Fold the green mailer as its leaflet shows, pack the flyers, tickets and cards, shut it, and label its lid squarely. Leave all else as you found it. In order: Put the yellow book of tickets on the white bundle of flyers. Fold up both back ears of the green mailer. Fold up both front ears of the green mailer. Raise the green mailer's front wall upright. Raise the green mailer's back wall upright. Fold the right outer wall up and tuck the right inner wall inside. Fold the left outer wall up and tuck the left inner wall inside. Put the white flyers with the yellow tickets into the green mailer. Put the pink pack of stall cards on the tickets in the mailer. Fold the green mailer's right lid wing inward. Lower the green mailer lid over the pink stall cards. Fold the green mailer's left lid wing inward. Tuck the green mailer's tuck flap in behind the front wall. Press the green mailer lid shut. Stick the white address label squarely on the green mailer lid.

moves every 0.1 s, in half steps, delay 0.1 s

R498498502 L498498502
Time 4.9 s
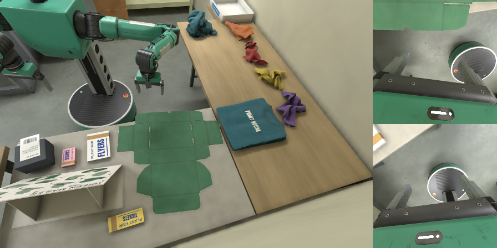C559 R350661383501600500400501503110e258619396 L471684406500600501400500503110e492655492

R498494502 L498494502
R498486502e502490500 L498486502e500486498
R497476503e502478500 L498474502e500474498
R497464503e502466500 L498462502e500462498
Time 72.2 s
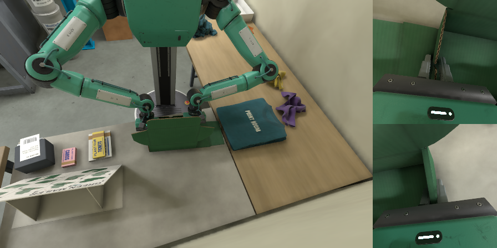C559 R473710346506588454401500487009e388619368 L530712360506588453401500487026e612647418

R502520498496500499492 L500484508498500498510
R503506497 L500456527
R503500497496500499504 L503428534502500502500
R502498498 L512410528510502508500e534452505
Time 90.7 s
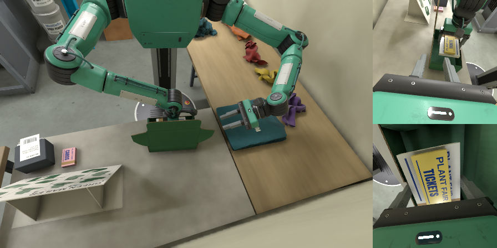C559 R502697359499600500514501401104e417605361 L553655346414550488486500599038e637619438

R496582501e517546502
R496560501
R497536503
R498512500
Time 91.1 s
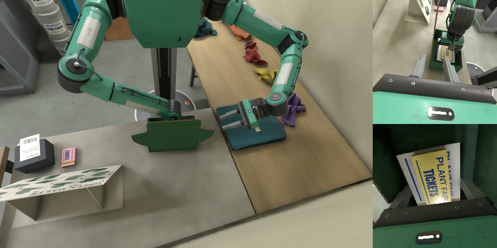C559 R502711358500600500514500401104e420613361 L553655345414550488486500599038e637619438

hold
hold
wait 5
R496500501500500500510
R496494501
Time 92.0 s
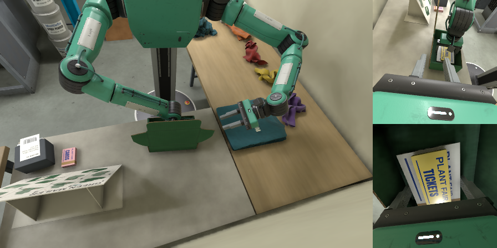C559 R502712359500600500513500401104e420613361 L552655345414550488486500599038e637619438

R497454503
R498408502e487446497
R494388501500502498500e477430497
R481396498500506500493
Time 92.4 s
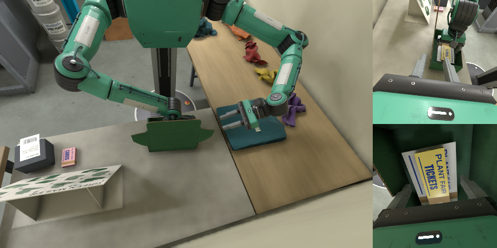C559 R502699358500600500513500401110e416603361 L552654345414550488487500599038e636618438

R448426495500516500500
R413452488500528500492
R380482485500538500500e394482521
R364494485500542500491e378486531
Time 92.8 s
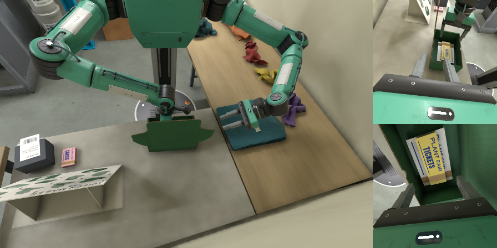C559 R489685357500600500499500400094e399596364 L553655345414550488486500599038e637619438

R359500484500544500500e376494540
R359502484500546502492e380498549 Le497500495
R359506484502546502500e384500558
R361502481500544500493e389500565
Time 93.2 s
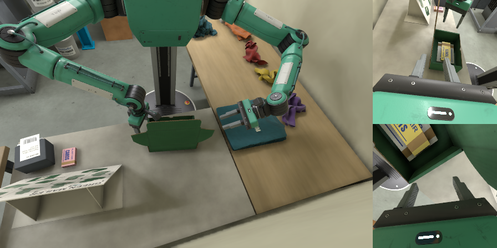C559 R455686353500600500462500407077e372595374 L552655346415551488486500599038e637619438

R363500475500544500500e400498567
R364502468500546502500
R370506457500546502500
R373508446500544502500
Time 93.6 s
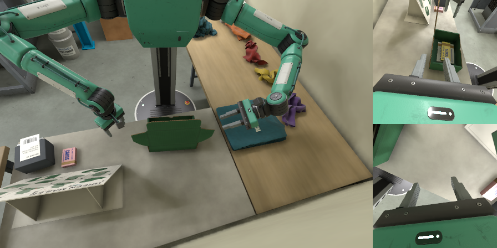C559 R430686347500600500437500422070e353596389 L552654346415551488486500599038e637619438

R376508437500544502500e462508539
R377508435498546500500e470502533
R377506433498546500500
R379508434498544502500
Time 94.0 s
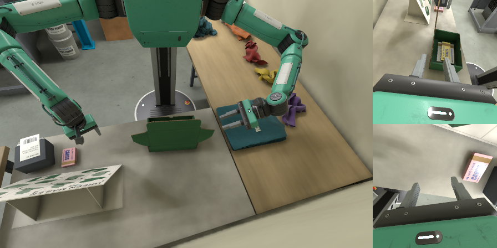C559 R400689332501600500413501451070e345597398 L552655345415551488486500599038e637619438

R393514442498538502500
R412526454498532500500
R447544473498520500500e511516485
R479556490
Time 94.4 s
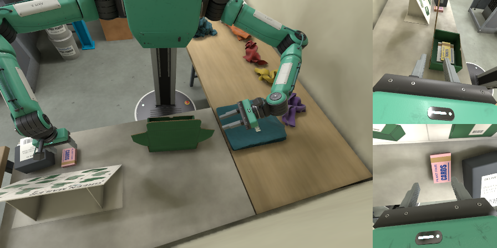C559 R382693322500600500404500472070e344601398 L552654345415551488486500599038e637619438

R500540498
hold
R503498503500500500500
hold
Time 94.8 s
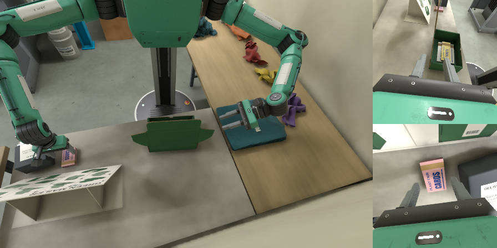C559 R381700322500600500404500473070e346602397 L552655345415551488487500599038e636619438

hold
hold
hold
R502498502
R504498501
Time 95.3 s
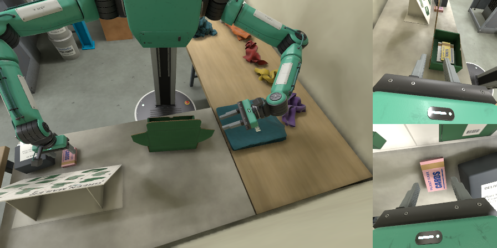C559 R381700322500600500404500473070e346602397 L552654345415551488486500599038e636619438

hold
hold
hold
R498520502
R496542501
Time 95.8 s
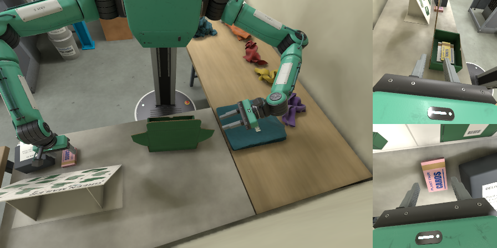C559 R382701322500600500404500473070e346603396 L552654345415551488486500599038e636619438

R496552501
R498546500
R500530502498500500500
R500514502
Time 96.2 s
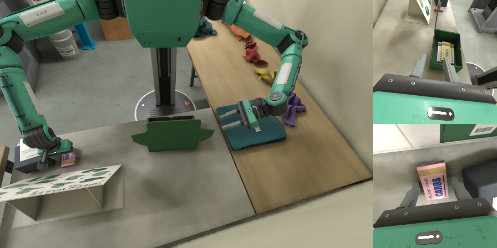C559 R381711321500600500404500473070e348608394 L552655345415551488486500599038e636619438

hold
hold
R498498502500500500481
hold
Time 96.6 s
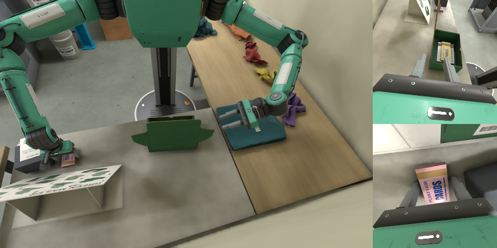C559 R381712321500600500404500473070e348608394 L552654345415551488486500599038e636619438

hold
hold
hold
hold
R500456502e497474503
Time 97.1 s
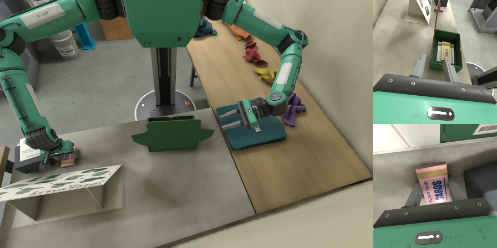C559 R381712322500600500404500473055e348608394 L552654345415551488486500599038e636619438

R503414503
R509398504500502500500
R519410512
R544432525
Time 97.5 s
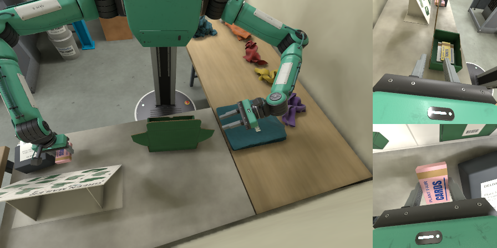C559 R383694323500600500404500474055e344600398 L552654346415551488487500599038e636618438

R570456540500502500500
R594476553500504500500e510482490
R607486560500506500500
R615490565
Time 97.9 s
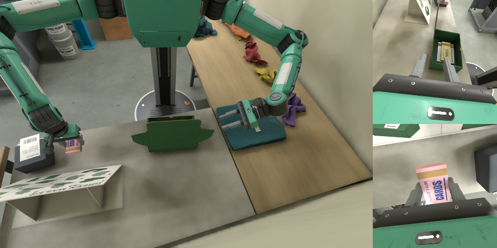C559 R401688332499600499403499476055e345597398 L552655345415551488486500599038e637619438

R615490565502504500500
R612492563502504500500e542492456
R614492561500504500500e550490450
R616494552500504498500e561492444
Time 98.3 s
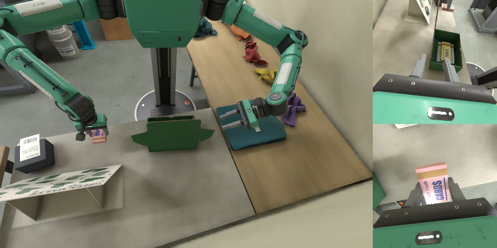C559 R425687345499600500402499479055e353595389 L552654345415551488486500599038e637619438

R618494544500504498500
R622496533500506498500
R626500525
R627500519500504500500e607506436
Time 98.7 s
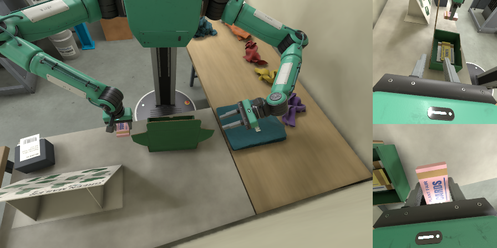C559 R452686352500600500402500483055e369596376 L552655345415551488486500599038e636619438

R627500517500504500500e614504442
R627498517500504498500e614506450
R625498520500504498500e614510459
R625498520e619514466
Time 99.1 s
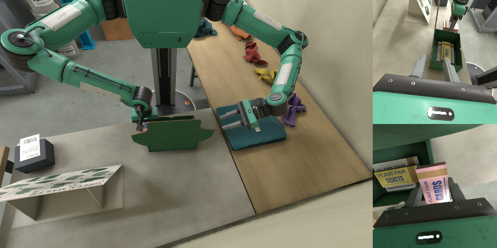C559 R479687355500600500401500486055e394596365 L553654345414550488486500599038e637618438

R619506519500502500500e617522474
R598518515e599526484 Le496504493
R570538511e574534492 Le497504495
R534560507e542542497
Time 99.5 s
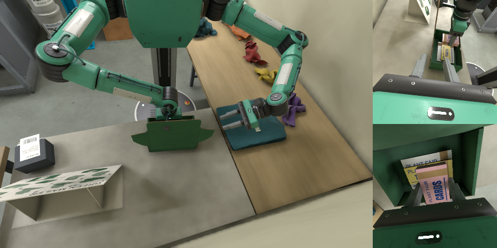C559 R502693358499600500401499487055e415601361 L553655345414550488487500599038e636619438

R509576502e527552500
R496564501e513542501
R496538501
R497514503
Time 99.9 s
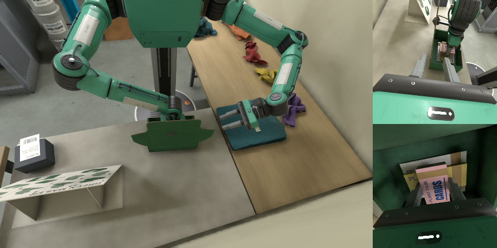C559 R502704358499600500401499487055e418609361 L552655345415551488487500599038e636619438

R498502502
hold
hold
R497502503498500500517
hold
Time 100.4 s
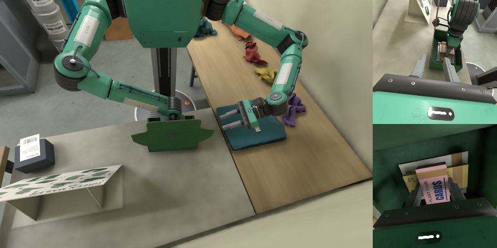C559 R502704358500600500401500487055e418610361 L552654346414550488486500599038e636619438

hold
hold
R498490500
R498452500
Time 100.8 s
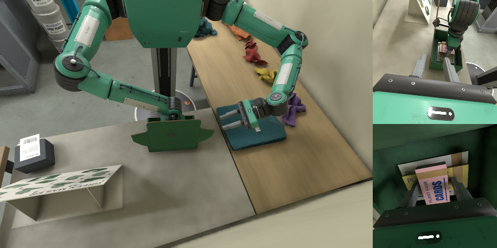C559 R502704358499600500401499487072e418609361 L552655345414550488486500599038e636619438

R496412501500498498496
R479400496496492493500e455440502 Le497502495
R457416493491482488486
R428440487485468479500
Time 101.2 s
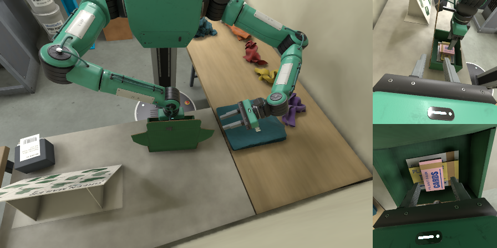C559 R498686358504600496402503480058e408598362 L553655346414550488487500599038e636619438

R402460483479456472491
R387468480477450468500e328494558
R387470480476448466490e325500579
R389470481476448466500e333506596 Le499496496
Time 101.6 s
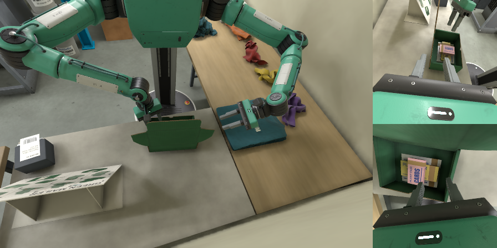C559 R476679353530594486417518446039e373596374 L552654345414551488487500599038e636620438

R391472481476450466490e348510609
R405474478477452468500e383512601
R421478476479456472500e411524589
R444476467479456472500e440536564
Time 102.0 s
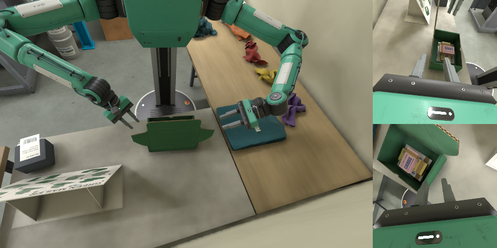C559 R456673349555582486446522419029e347599396 L552654346415551488486500599038e637619438

R468474456477454470500e467560544
R488470443475452469500e488568519
R502470436475450469500
R518466431474448465500
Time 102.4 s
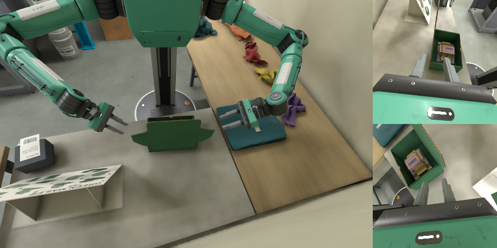C559 R451668337575566495481515403029e343611401 L552655346415551488486500599038e636619438

R525462427473446463500
R522468440477454468500
R514480468486476483500
hold
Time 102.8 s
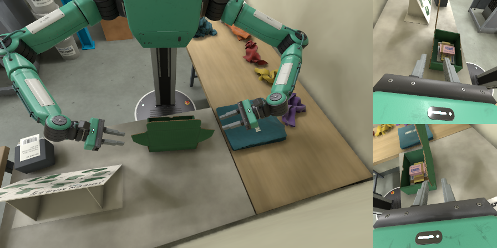C559 R455662325586550512513501401029e352621392 L552655345415551488486500599038e637619438

R499496504
hold
hold
hold
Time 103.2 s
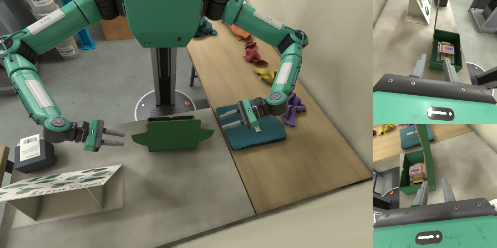C559 R455662325586550511513500401029e352621393 L552654346415551488486500599038e637619438

R500500500500498500500
R500500500
hold
hold
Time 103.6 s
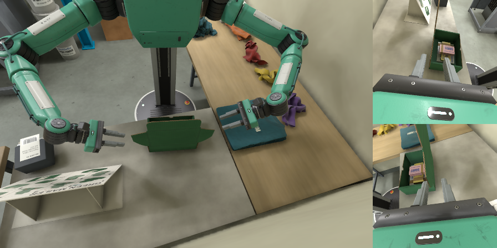C559 R455662325586550512514500401029e352621392 L552654345415551488486500599038e637619438

R517500504500502500500 L470516494
R534502505 L442532488500502500496
R544504505500502500500e522500479 L429542485
R544504505 L431540482500502500497
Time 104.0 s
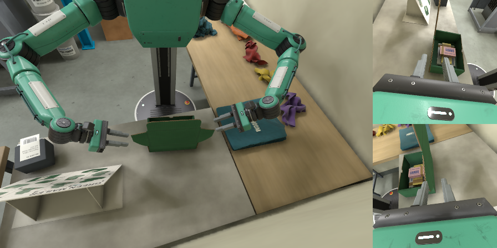C559 R461663325586550511513500401029e355621390 L543660343414551489488500599034e633622432

R544502507498502500500 L431540484
R538506506498502500492 L434538488500502500500e465522454
R515522501500502500500 L447530491
R489538496 L464518494
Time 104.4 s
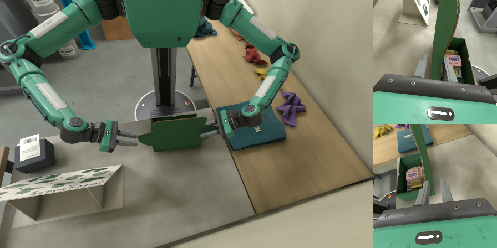C559 R468663325586549510511499401021e358622387 L529668340414550491489500599032e626627423

R485540499 L481510498
R496522501 L490506500500500500497
hold
L497504503498500502468
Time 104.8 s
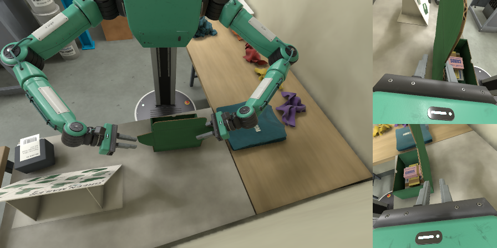C559 R466668324586550510511500401021e358624388 L528669340415552491489500599030e625627422

hold
hold
L497506503
hold
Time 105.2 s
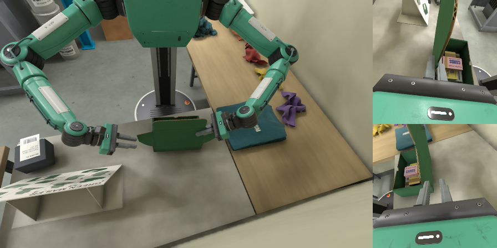C559 R466668325586550510511500401021e358624388 L527669340415552491489500599002e625627422

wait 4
R498496500
hold
hold
hold
R499498515500500500517
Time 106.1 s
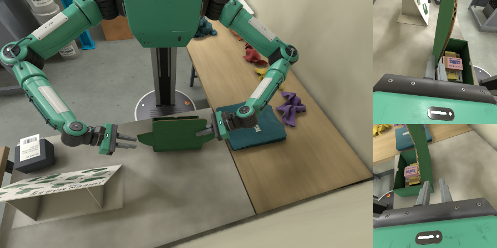C559 R466668324586550509511500401021e358624388 L527669340415552491489500599002e625627422

R500498527500500500529
R505498532
R513500530500500500510
R523500530e503496495
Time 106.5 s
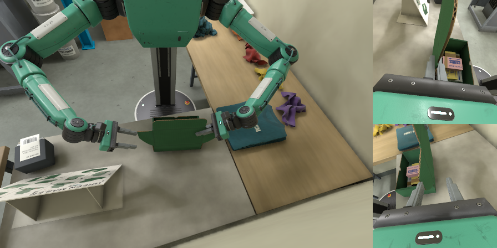C559 R466668329586550509511500401058e355624390 L527669340415552491490500599002e625627422

R533500528500500500507e505492493
R542500524
R546500521500500500504
R547500516
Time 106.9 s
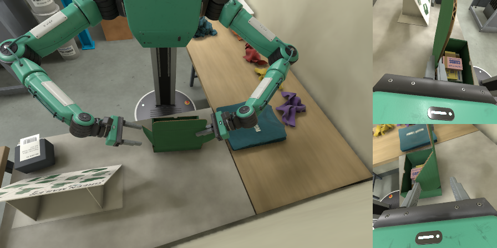C559 R472668334586550510512500401070e357623389 L527669339415552489488500599002e626627422

R546500512
R544498507
R541498501500502500490
R536498498
